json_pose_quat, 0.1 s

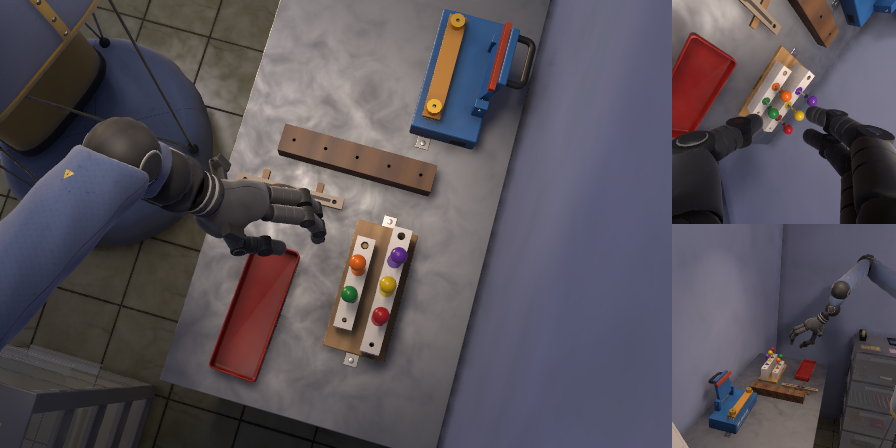R 694 -5 1009, 58 22 -78, 44 73 53, 50, tips 0 -37 177, 15 35 178, -15 35 178. Base. Camera 871 -126 2225, -11 14 -98, 81 59 -1
{"arm": {"position": [0.694, -0.005, 1.009], "rotation": [0.254, 0.304, 0.894, 0.207], "gripper": 0.050, "thumb": [0.000, -0.037, 0.177], "index": [0.015, 0.035, 0.178], "middle": [-0.015, 0.035, 0.178]}, "base": [0.000, 0.000, 0.000]}

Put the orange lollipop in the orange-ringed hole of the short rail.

{"done": true}
